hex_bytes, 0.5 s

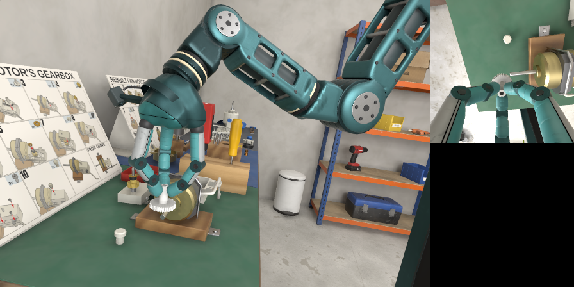R -56 154 398, -1 100 -1, 71 1 71, 8, tips 0 -13 151, 10 6 151, -11 6 151. Camera 1077, 3 20 98, 99 -13 0

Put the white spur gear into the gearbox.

AEFC586597FA809AB7FFF800800800800800800800800800
